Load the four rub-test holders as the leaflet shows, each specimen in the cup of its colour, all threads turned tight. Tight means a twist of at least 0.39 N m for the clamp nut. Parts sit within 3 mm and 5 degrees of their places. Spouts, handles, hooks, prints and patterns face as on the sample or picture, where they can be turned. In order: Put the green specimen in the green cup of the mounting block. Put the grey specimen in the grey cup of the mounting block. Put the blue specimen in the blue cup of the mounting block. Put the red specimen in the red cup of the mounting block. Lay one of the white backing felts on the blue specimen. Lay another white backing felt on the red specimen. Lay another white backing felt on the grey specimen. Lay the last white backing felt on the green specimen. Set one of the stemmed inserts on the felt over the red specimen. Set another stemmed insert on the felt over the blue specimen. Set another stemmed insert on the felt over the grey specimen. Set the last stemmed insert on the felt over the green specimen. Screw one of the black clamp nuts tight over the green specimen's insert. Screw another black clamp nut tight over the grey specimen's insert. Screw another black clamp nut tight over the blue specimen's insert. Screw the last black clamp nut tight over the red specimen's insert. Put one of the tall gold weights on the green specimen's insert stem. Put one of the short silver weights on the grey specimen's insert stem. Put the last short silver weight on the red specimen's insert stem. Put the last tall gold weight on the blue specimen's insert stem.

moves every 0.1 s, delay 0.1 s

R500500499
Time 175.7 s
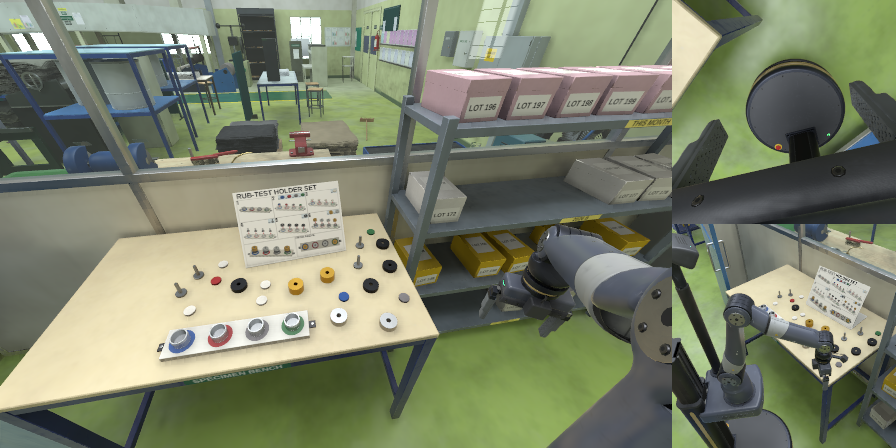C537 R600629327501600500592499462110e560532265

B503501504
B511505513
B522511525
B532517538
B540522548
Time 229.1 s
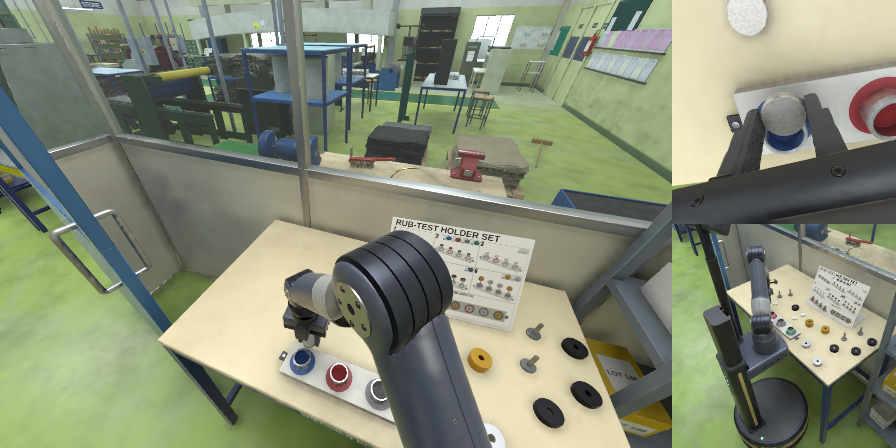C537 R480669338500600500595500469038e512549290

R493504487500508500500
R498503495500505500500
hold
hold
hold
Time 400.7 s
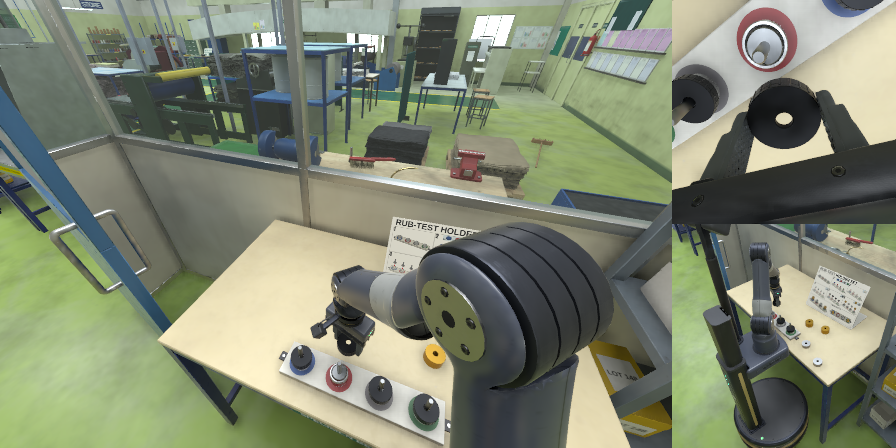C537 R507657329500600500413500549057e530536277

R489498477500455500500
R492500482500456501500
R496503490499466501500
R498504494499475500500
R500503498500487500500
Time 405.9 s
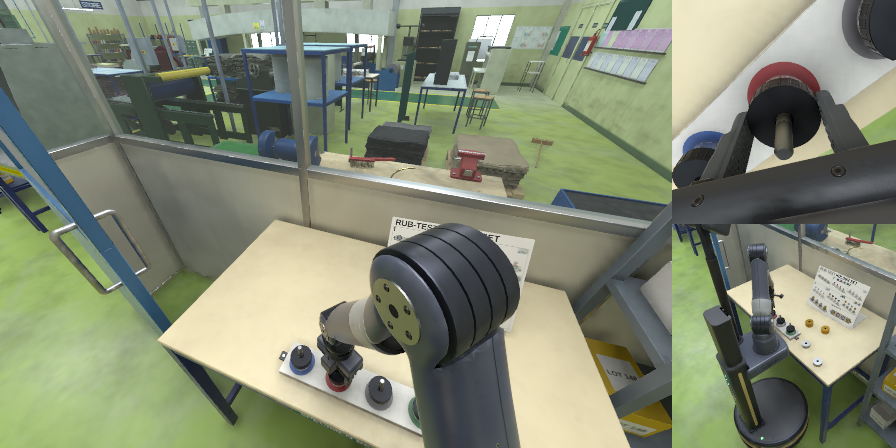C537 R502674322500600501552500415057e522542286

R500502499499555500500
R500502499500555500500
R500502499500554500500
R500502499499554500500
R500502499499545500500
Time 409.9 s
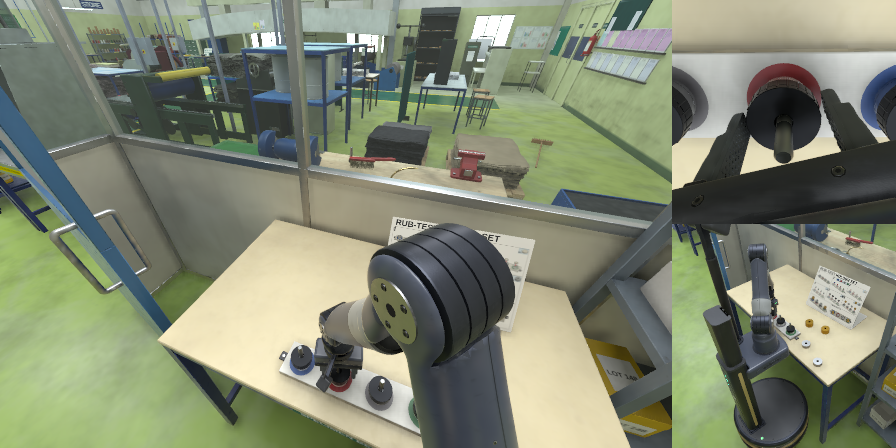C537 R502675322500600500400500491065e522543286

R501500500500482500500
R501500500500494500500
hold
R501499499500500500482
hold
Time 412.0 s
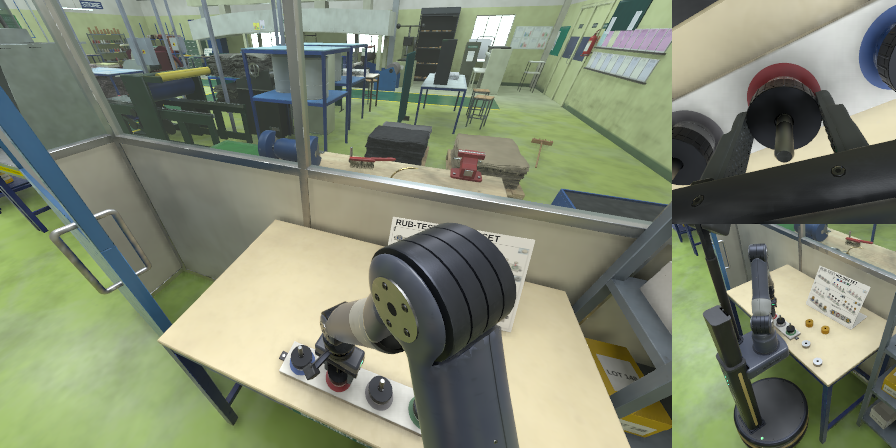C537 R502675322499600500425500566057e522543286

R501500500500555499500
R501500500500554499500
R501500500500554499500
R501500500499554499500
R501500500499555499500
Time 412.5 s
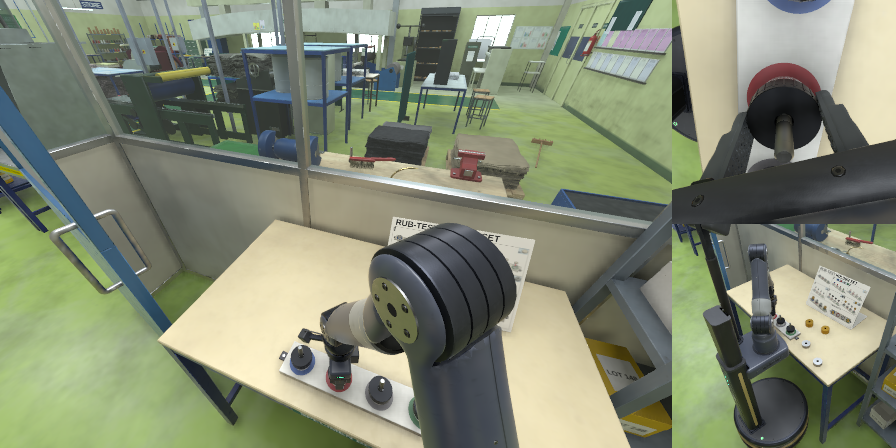C537 R502675322500600500520500598057e522543286

R501500499499555499500
R501500499500555500500
R501500499500554500500
R501500499500554500500
R501500499500555500500
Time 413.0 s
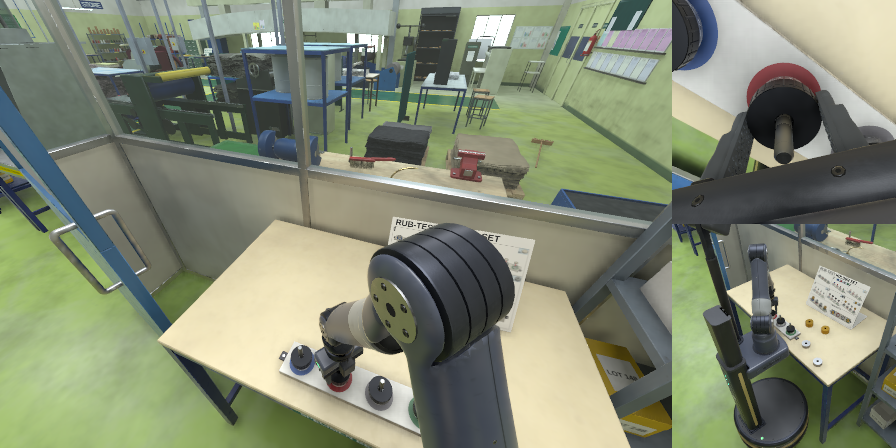C537 R502675322500600500594500533057e522543286

R501500499500555500500
R501500499500556500500
R501500499500554500500
R501500499500555499500
R501500499500555499500
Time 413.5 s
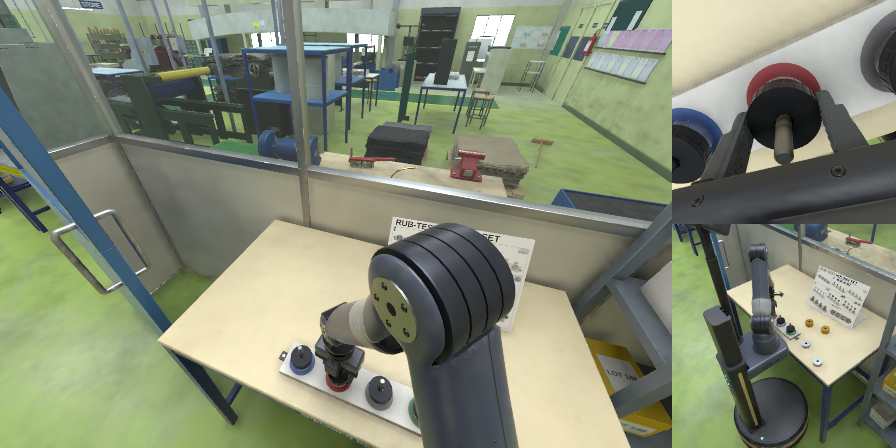C537 R502675322500600500576500435057e522543286

R501500499500555499500
R501500499499554500500
R500500499499555500500
R500500499499555499500
R500500500499556499500
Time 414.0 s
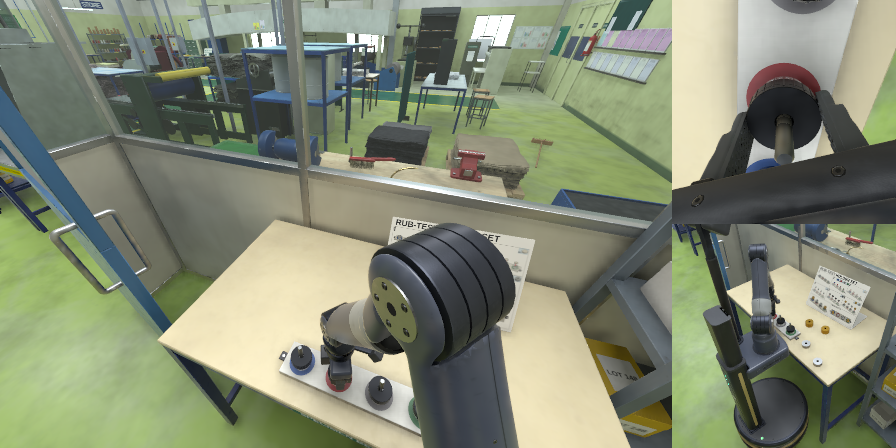C537 R502675322500600500484500401057e521543286

R500500500500554500500
R500500500500544500500
R501500500500534500510
R501500500500519500509
R501500500500507500500
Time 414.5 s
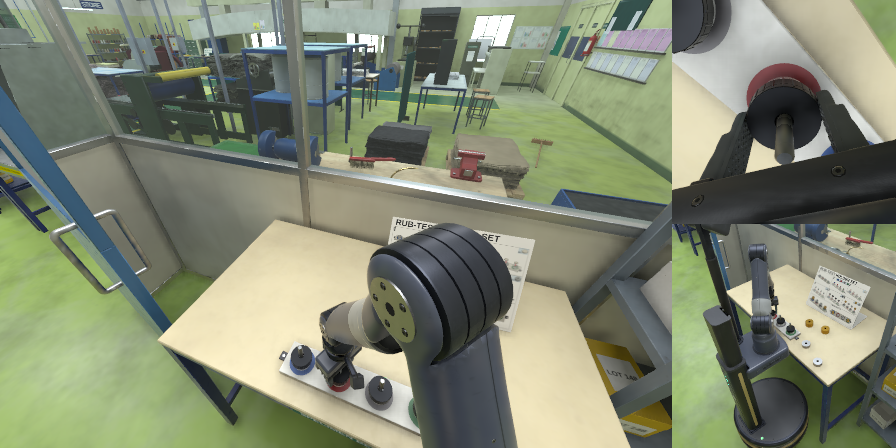C537 R503675322500600500421500438066e521543286

hold
R500499499500497500500
R500499499500483501500
R501499499500468501500
R501499500500456500500
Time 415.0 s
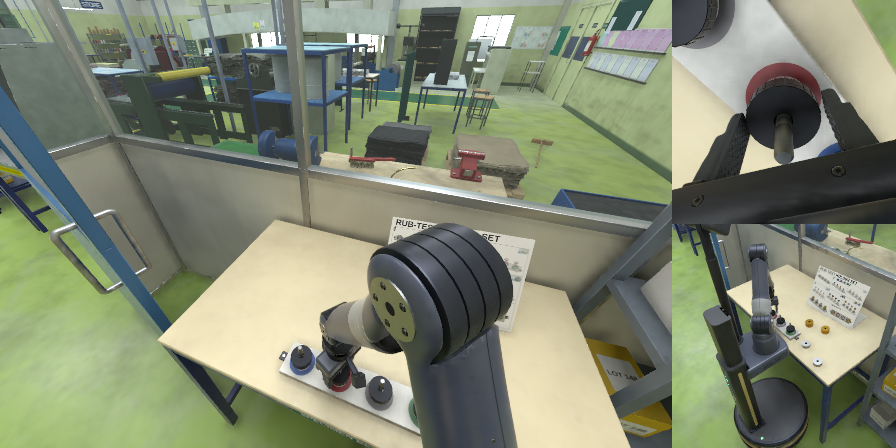C537 R503675322500600500446500416066e522543286

R501500500500449500500
R501500499500446501500
R501499499500446501500
R501499499500446501500
R500500499500446500500
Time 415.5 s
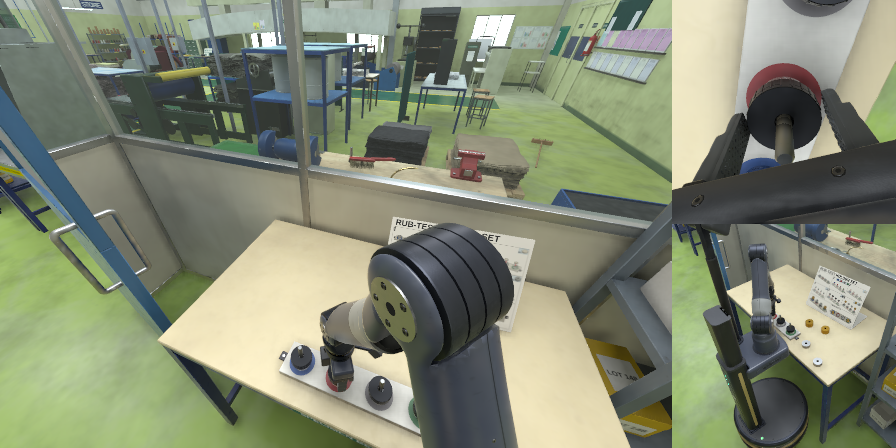C537 R503675322500600500544500410066e522543286

R501500500500446500500
R501499500500445501500
R501499499500444501500
R500499499500445500500
R500500499500445500500
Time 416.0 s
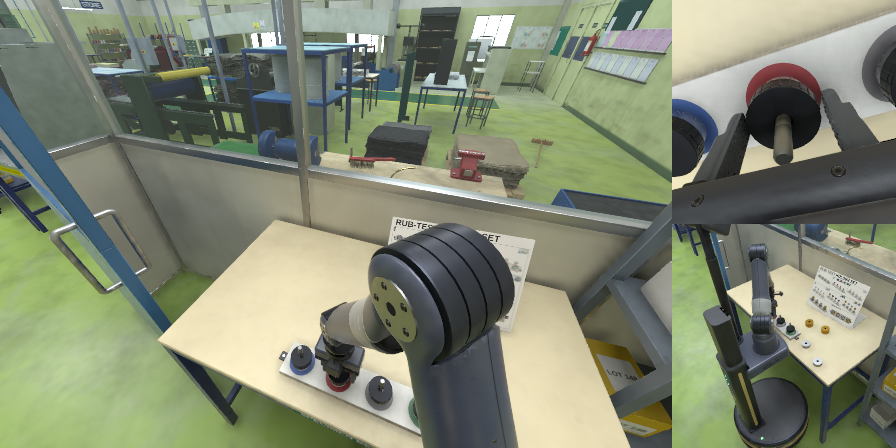C537 R502675322500600500598500481066e521543286

R501500500500445501500
R502500500500445501500
R501499499500446500500
R500499499500446500500
R500499499500445500500
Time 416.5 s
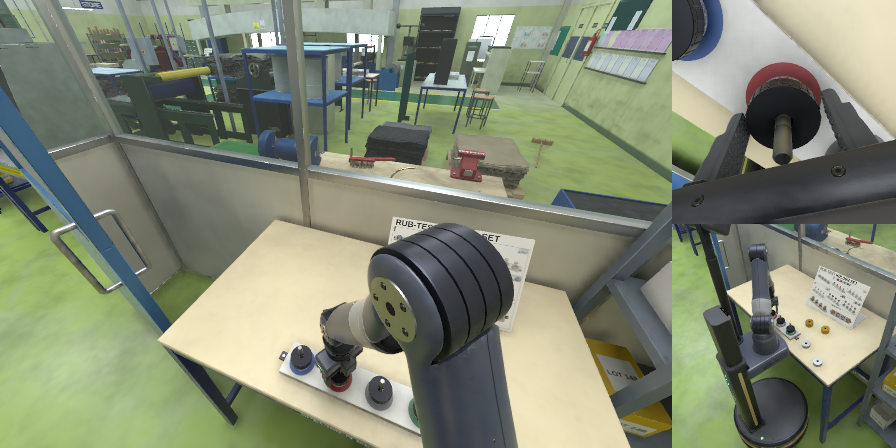C537 R502675322500600500557500582066e522543286

R501500500500445500500
R501500500500446501500
R501499499500446501500
R501499499500445500500
R501500499500445500500
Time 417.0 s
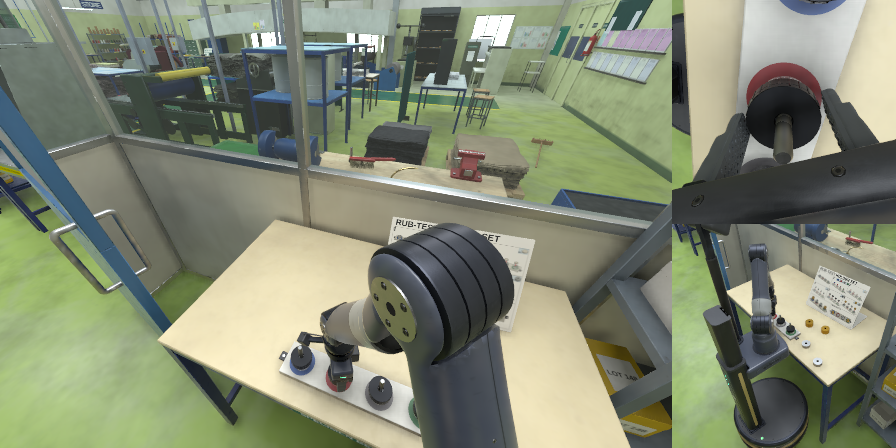C537 R502675322500600500468500595066e521543286

R501500500500446501500
R501499500500445501500
R501499499500445500500
R500499499500444500500
R500500500500447501500
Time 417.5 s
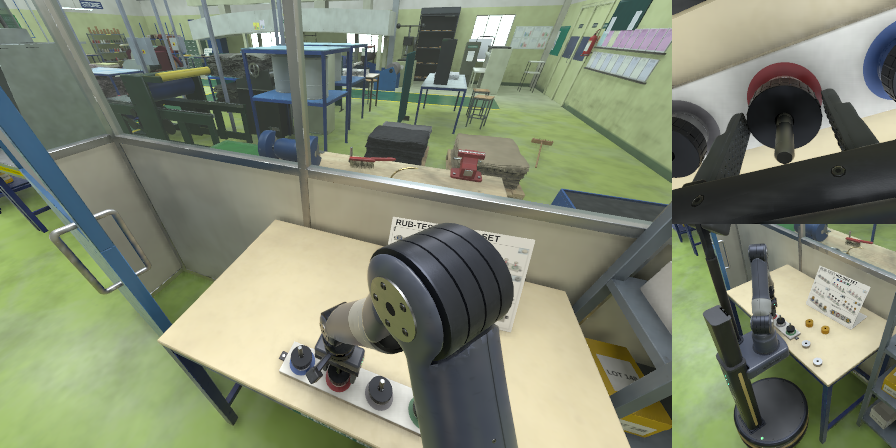C537 R502675322500600500402501521066e521543286

R501500500500454501500
R501499499500466500500
R501499499500481500500
hold
hold
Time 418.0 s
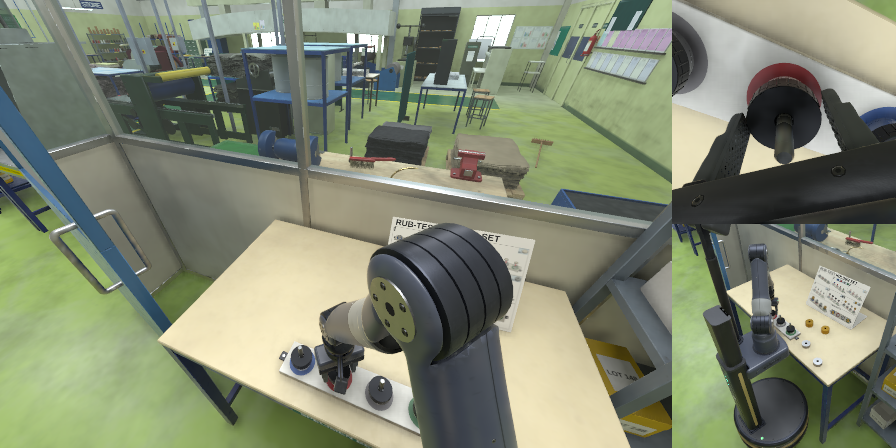C537 R503675322500600500405500469066e522543286

R500500499500501500481
hold
R501499500
hold
hold
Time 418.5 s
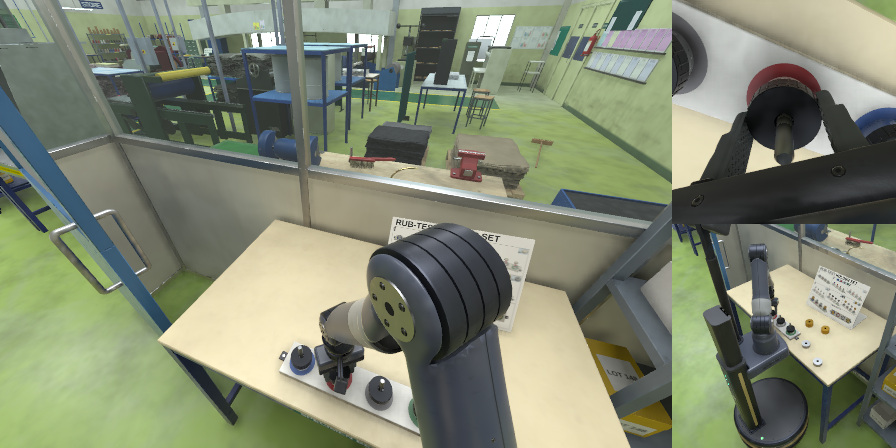C537 R503675322500600499405500469057e521543287

hold
R501499500501516500500
R501499500501533500500
R501499500500545500500
R501499500500552500500
R501499500500554499500
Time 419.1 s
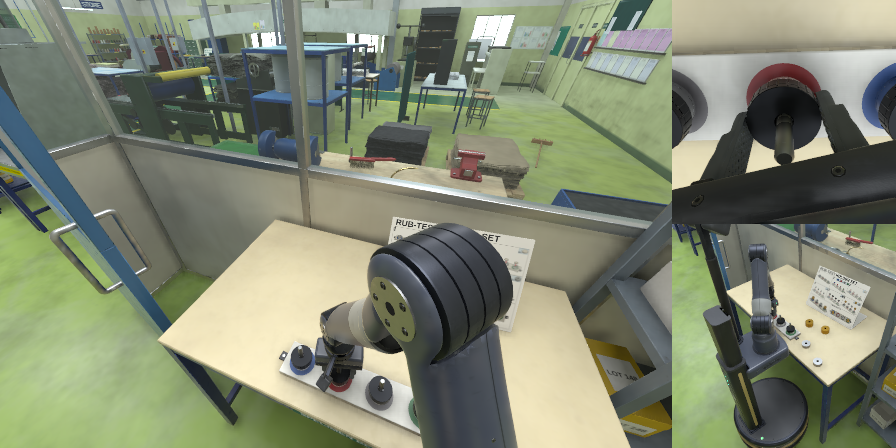C537 R502675322500600500405500531057e522543287

R501499500500555499500
R501499500500554499500
R501499500500555499500
R501499500500554499500
R501499500500554499500
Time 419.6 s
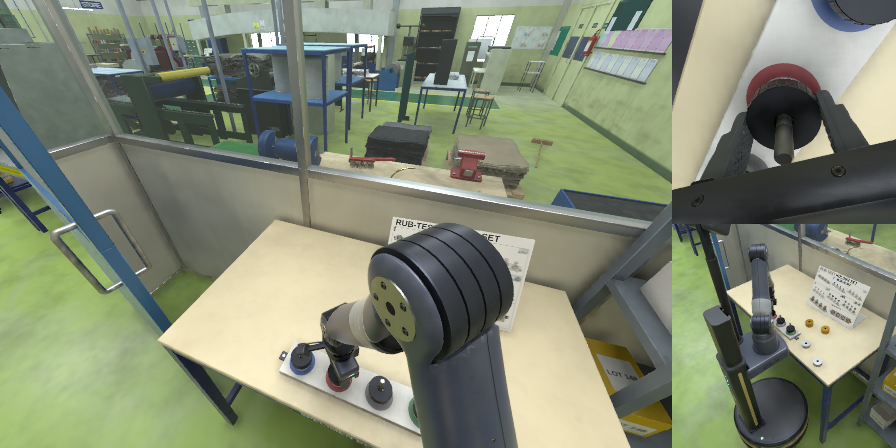C537 R502676322499600500479500598057e522543287

R501499500499554499500
R501499499499555499500
R501499499499554500500
R501499499500555500500
R501499499500555500500
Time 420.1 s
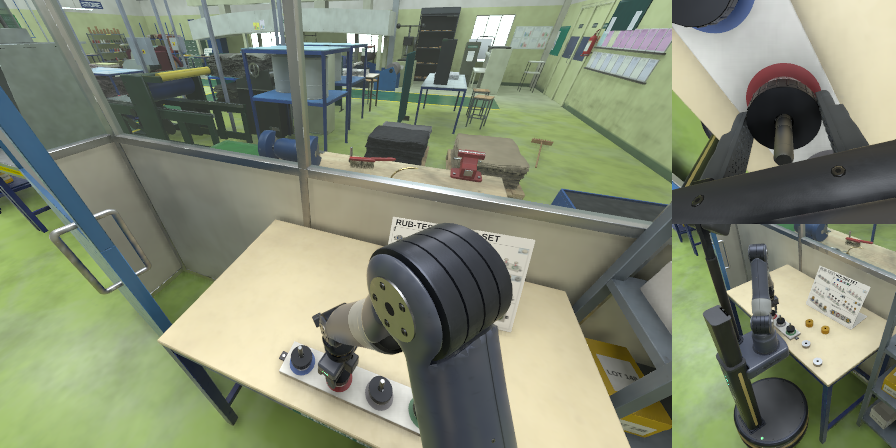C537 R502676322500600500574500568057e521543286

R501499499500554500500
R501499500500555500500
R501499500500555500500
R501499500500556499500
R501499499500554499500
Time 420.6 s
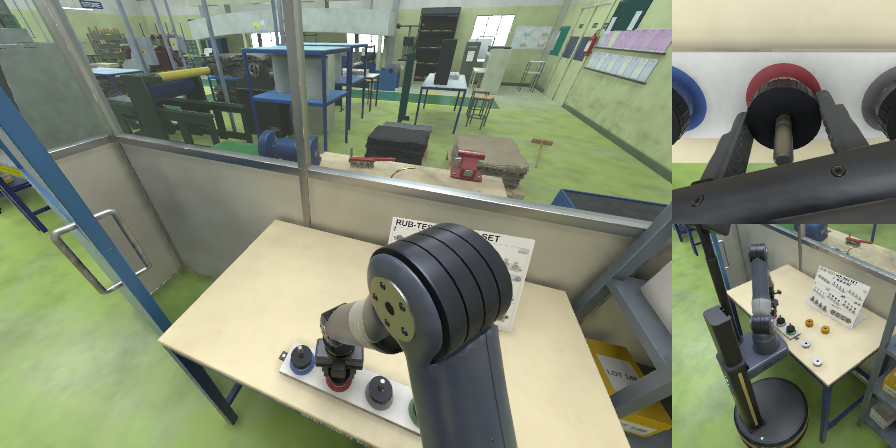C537 R502676322500600500592500462057e521543287

R501499499500555499500
R501499499500555499500
R501499499500555499500
R501499499499555499500
R501499499499555499500
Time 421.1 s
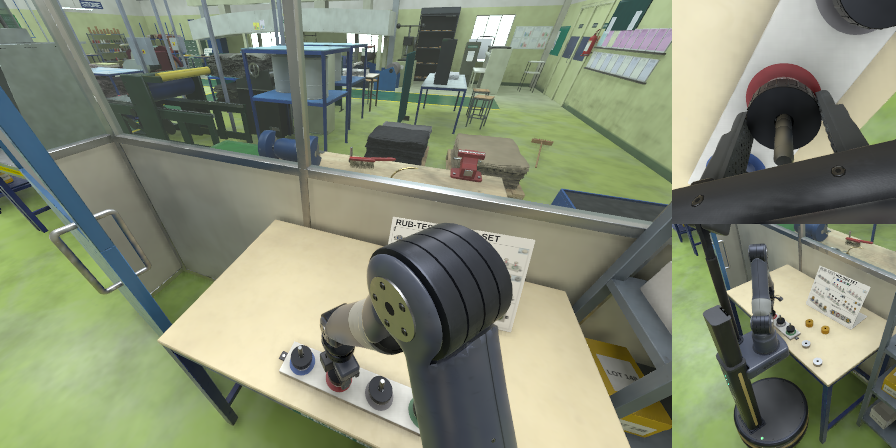C537 R502676322500600500525500403057e521543287

R501499500499555499500
R501499500499554500500
R501499500500554500500
R501499500500545500500
R501499500500534500510
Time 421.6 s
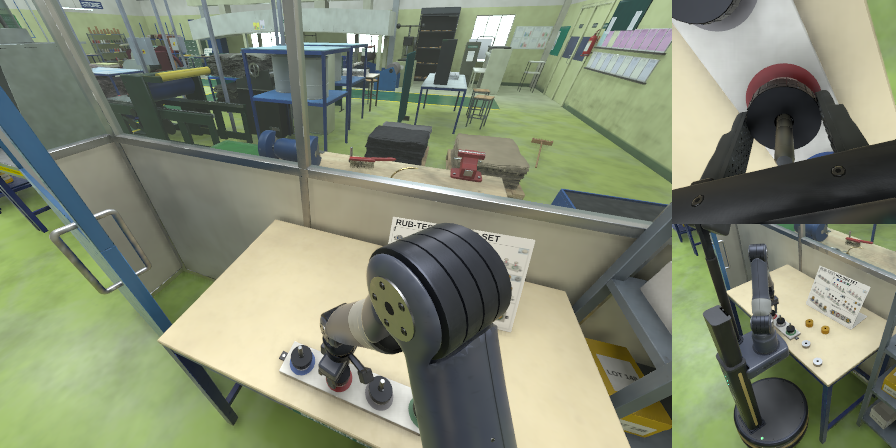C537 R503676322500600500433500426057e521543287

R501499500500519500509
hold
hold
R500499499500497500500
R500499499500484500500
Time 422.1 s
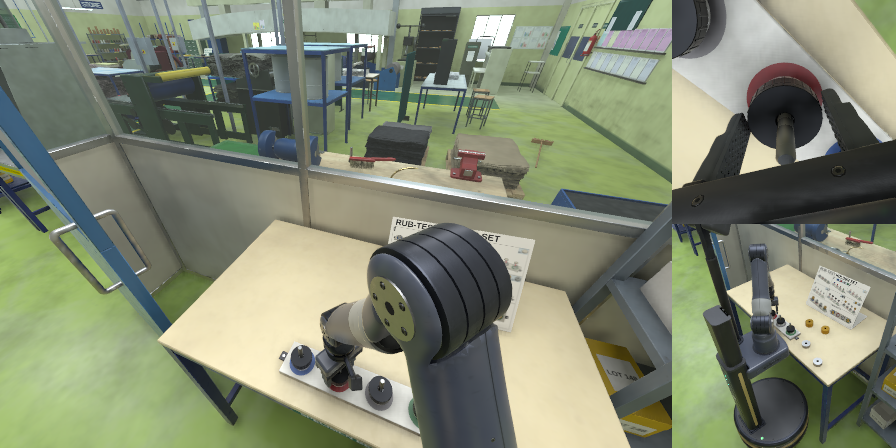C537 R502676322500600500422500437066e521543287

R501500499500469500500
R501500499500459500500
R501499499500452500500
R501499499500450500500
R501500499499448501500
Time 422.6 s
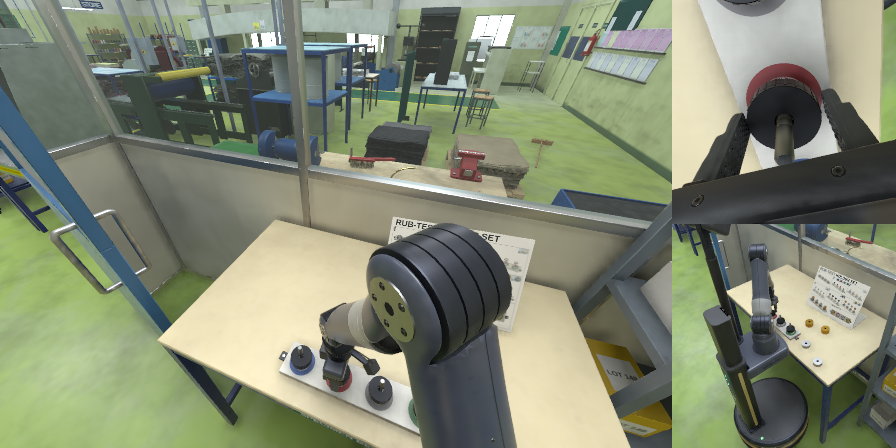C537 R503676322500600500499500400066e521543286

R500500500499449501500
R501499500500448500500
R501499499500448500500
R500499499500449501500
R500500500500449501500
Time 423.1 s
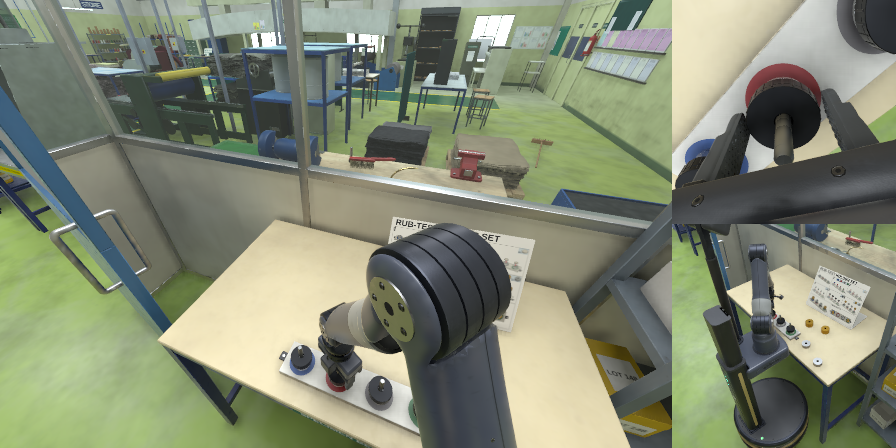C537 R502676322500600500582500443066e521543287

R501500500500449500500
R501500500500448500500
R501499499500450501500
R501499499500458501500
R501499499500468500500
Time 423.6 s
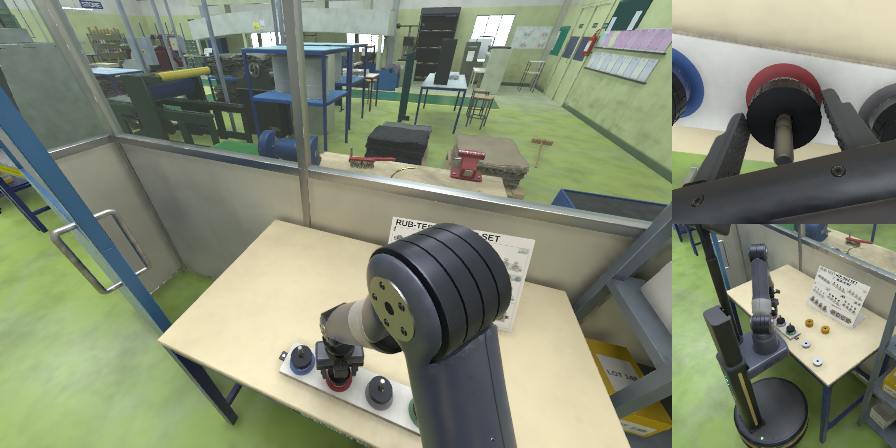C537 R502676322500600500598500522066e521543287

R501500499500482500500
hold
hold
R500499500500500500481
hold
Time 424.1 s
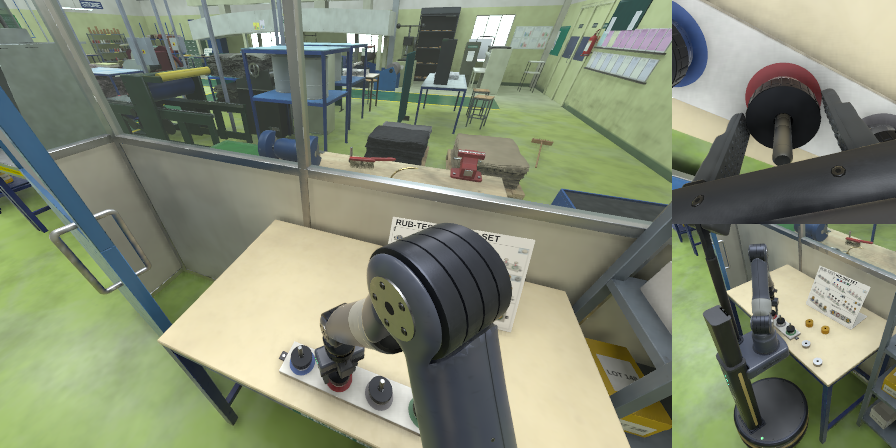C537 R502676322500600500593500537064e521543287

hold
hold
R501500499500503500500
R501500499500515500500
R501500499500529500500
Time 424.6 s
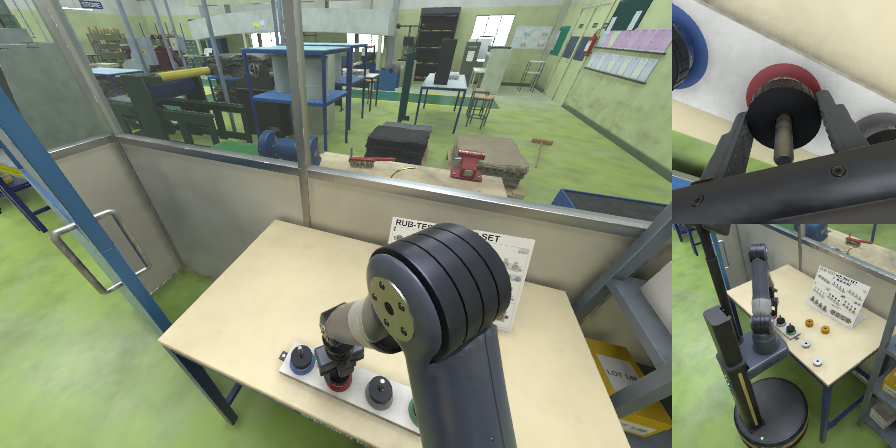C537 R502676322500600500596500528057e521543287

R501500499500539500500
R501500499500545499500
R501500499500547499500
R501500499500548499500
R501500499500549499500
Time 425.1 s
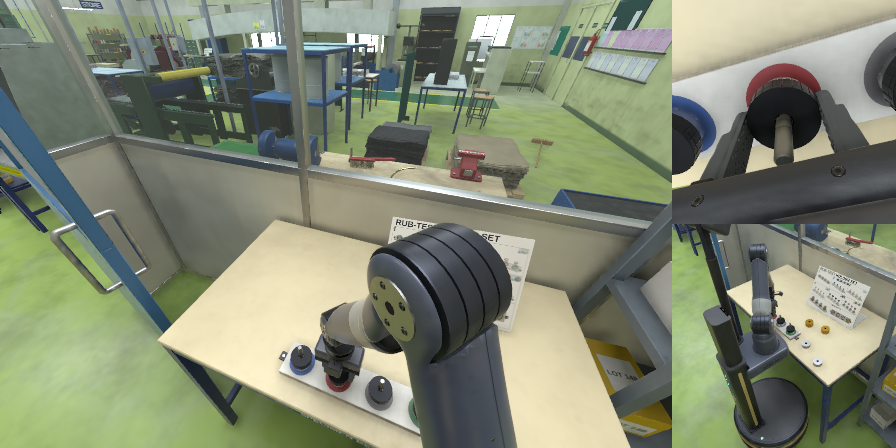C537 R502676322499600500585500448057e521543287

R501500499500548499500
R501500499500548499500
R501500499499548499500
R501500499499545499500
R500500499499541500500
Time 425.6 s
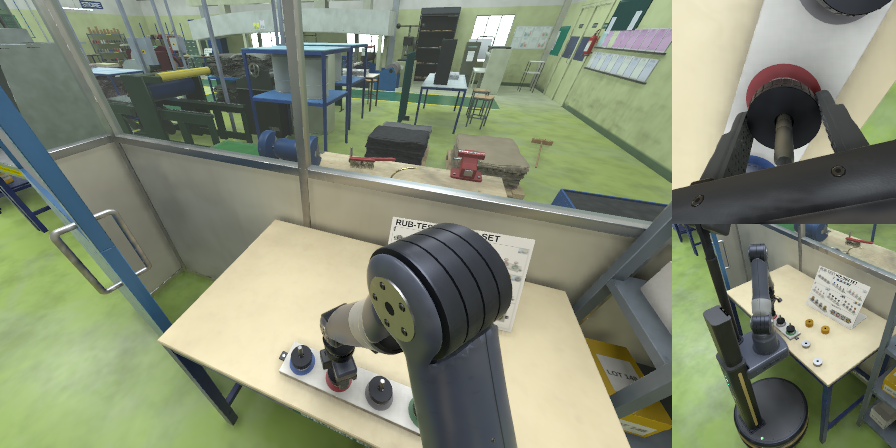C537 R503676322500600500514500401057e521543287

R500500499500532500500
R501500500500522500500
R501499500500513500500
hold
hold
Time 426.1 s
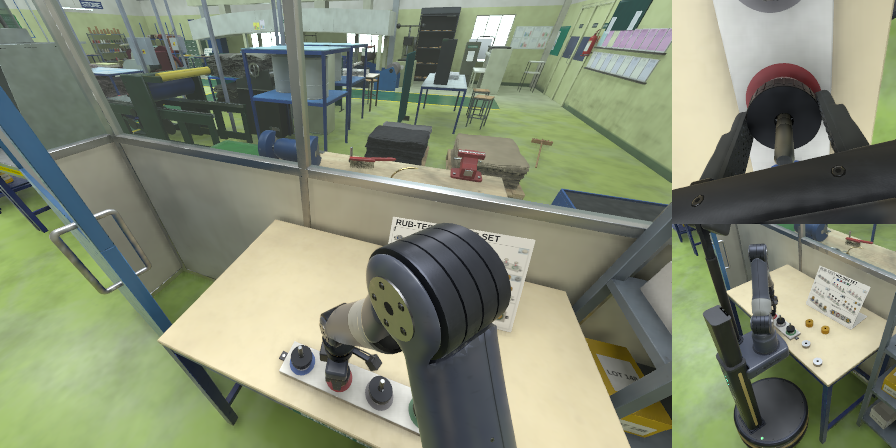C537 R502676322500600500481500402057e521543287

R501499499500502500513
hold
hold
R501500500
R501498500500500500500
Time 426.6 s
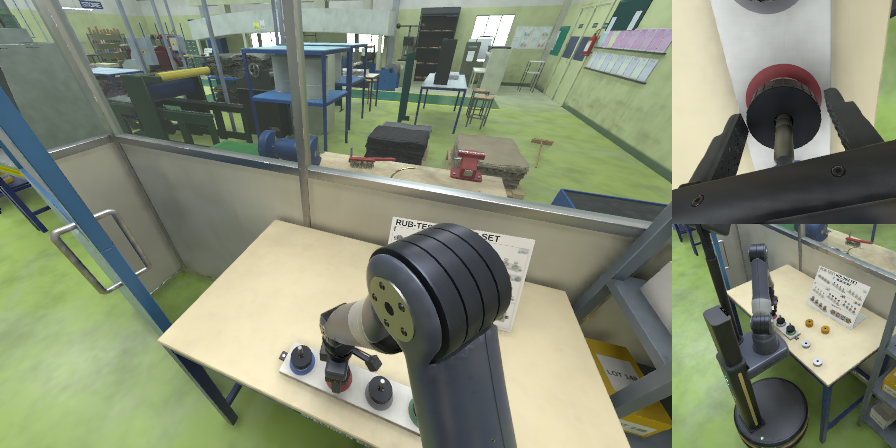C537 R503676322500600500480500402070e521543287

R501489500500496500500
R504478501500491500500
R517473506500486501497
R533475511500482501500
R546486515500480500500
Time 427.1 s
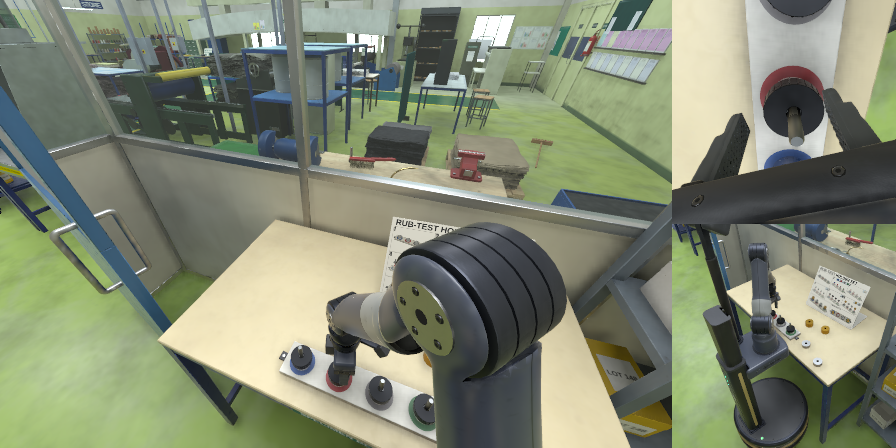C537 R510666325499600500500500400067e529538281

R555496519500479499500
R558503520500480500500
R560505519500480500500
R560506517500480499500
R561507514500480499500
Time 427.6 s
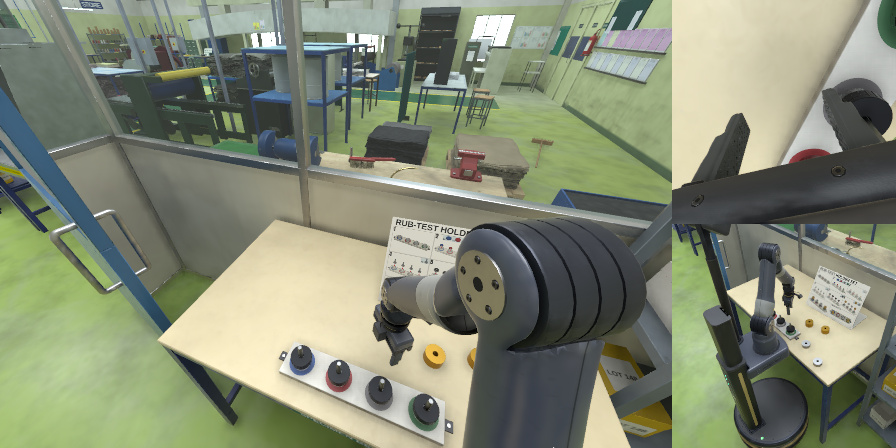C537 R545667335500600499541499409067e544539286

R561508509501480500500
R563507505501479500500
R562507500500480499500
R562507497500480499500
R562508493500479500500
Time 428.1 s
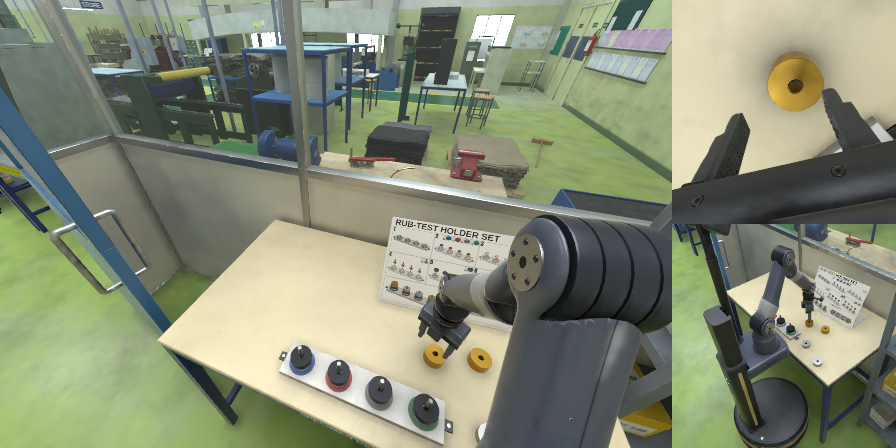C537 R575670336500600499570500428067e561543290

R559507492501480500500
R552506492501480499500
R542505494500480499500
R530504495500484499500
R518502497500489499500
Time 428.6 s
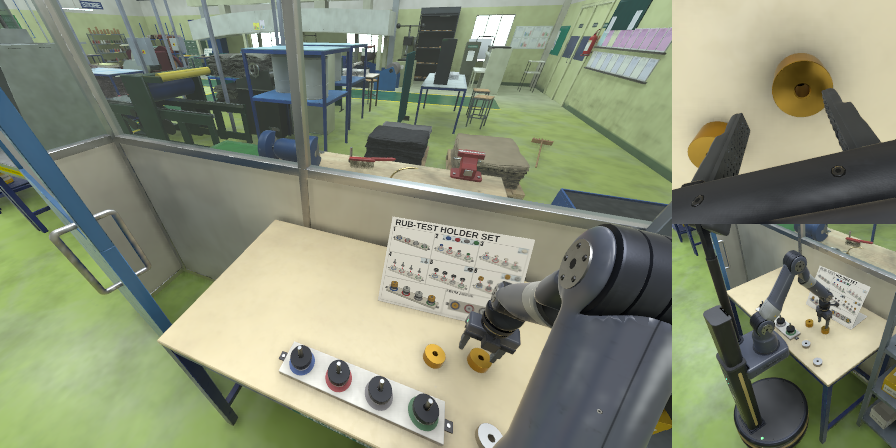C537 R600673332499600500590500457067e574547289

R509500499500494499500
R502500499
hold
R500499499500500500500
R500499500
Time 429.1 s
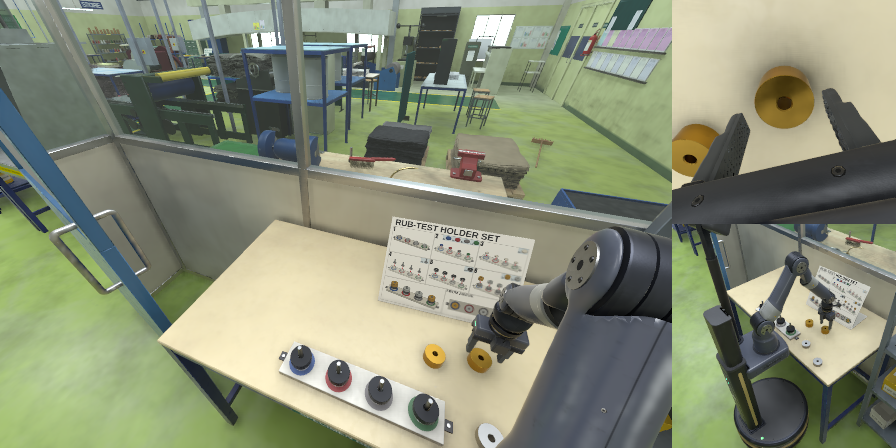C537 R603673331500600500593500462067e575547289

R500501500
R500506499
R500511499
R500514499
R500515499
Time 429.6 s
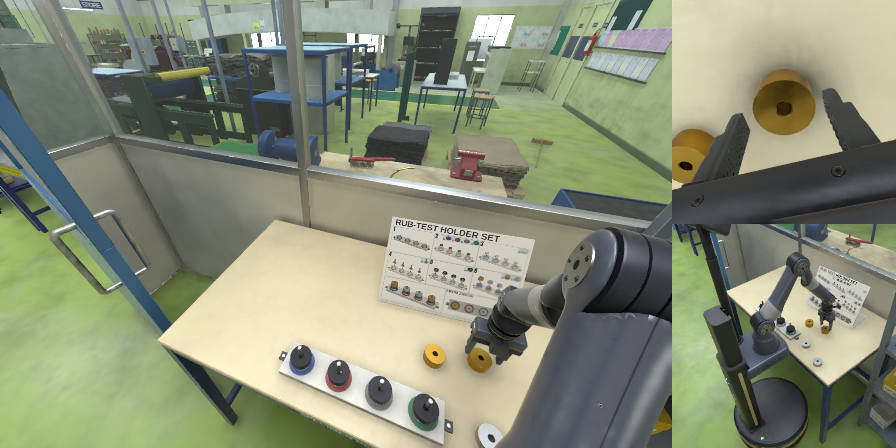C537 R603678332500600500593500462067e577550292

R500515499
R500513499
R500508499
R500505499
hold
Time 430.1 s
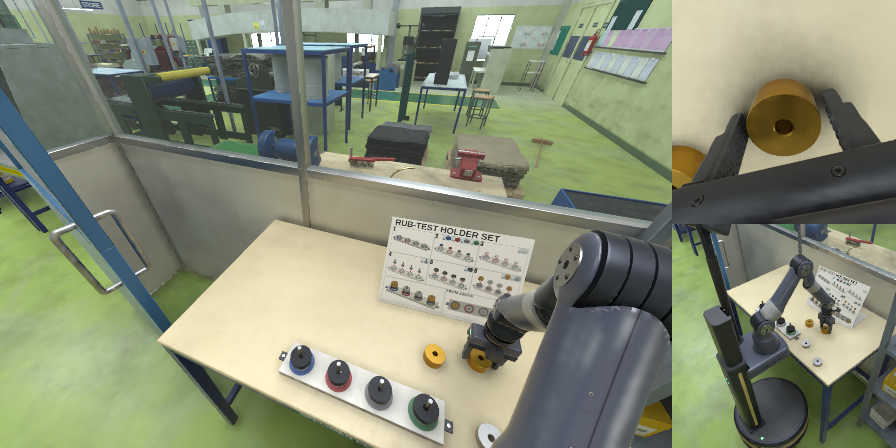C537 R603684331500600500593500462067e579553295

hold
R500499500501500500479
hold
hold
hold
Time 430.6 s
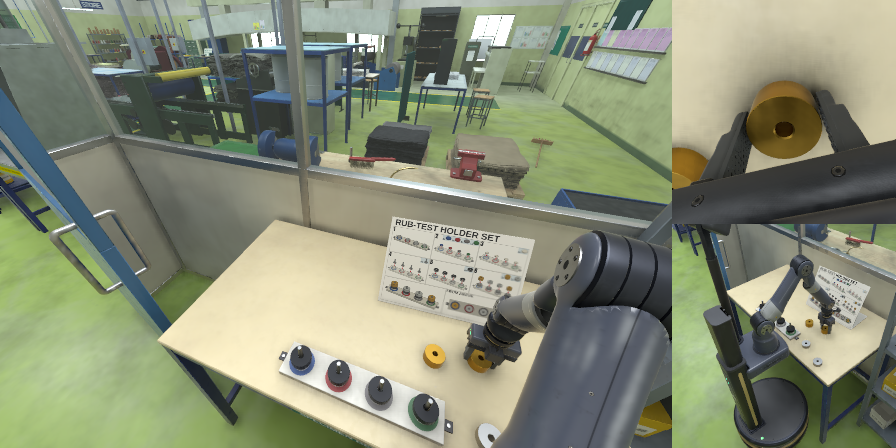C537 R603684332500600500593500462055e579553295

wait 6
R499499499
hold
hold
hold
R499488499
R497476497
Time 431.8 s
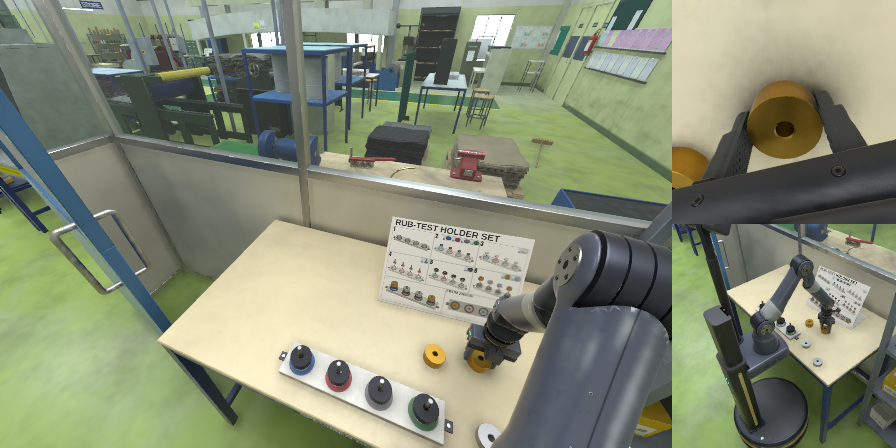C538 R602681331500600500593500462055e578552294

R488467492
R477462485
R465465477
R455471471
R450476468
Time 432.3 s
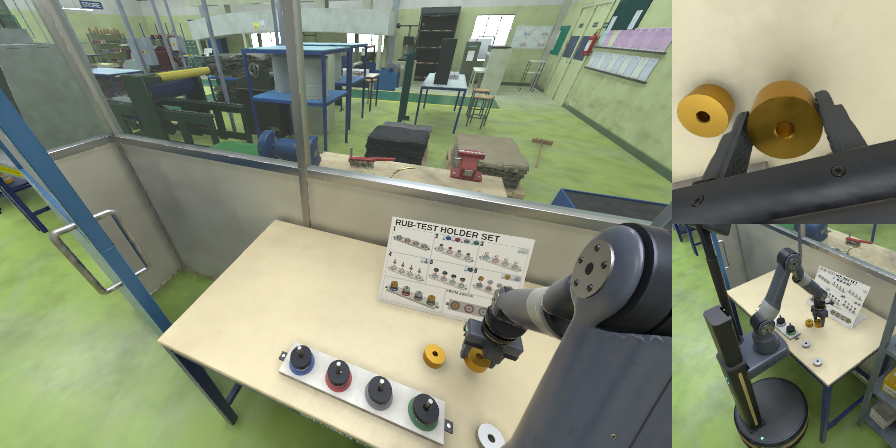C537 R587666322500600501593500462055e565538279

R449480468
R449482468
R450483468
R457486472
R466491477
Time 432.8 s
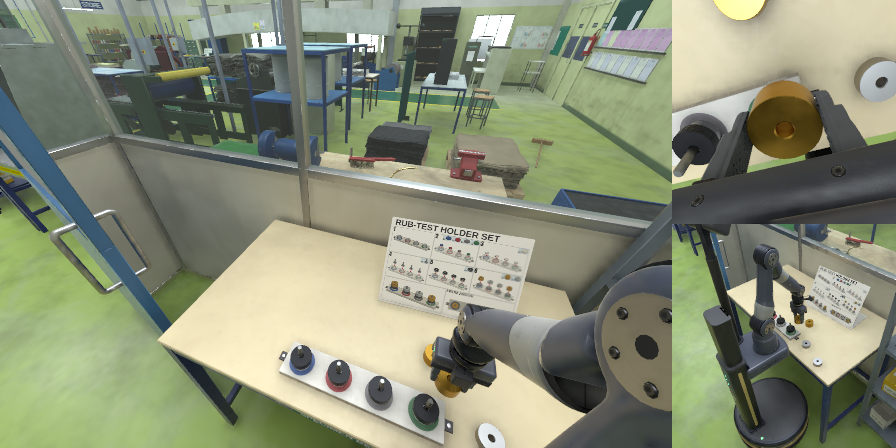C537 R560657306501600501593500462055e549529259

R478497486
R487501492
R495502497
R499500499
hold
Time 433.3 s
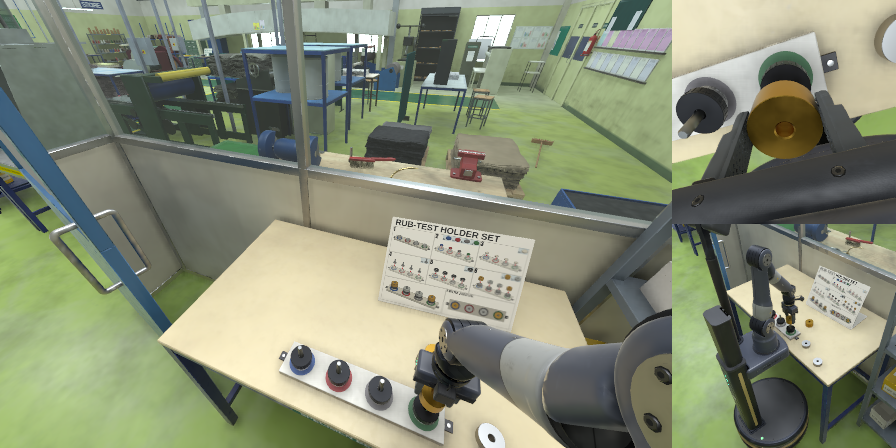C537 R554657302500600501593500462055e547529255

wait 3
R501499500
hold
hold
R500498500
hold
hold
R501499499499500500500
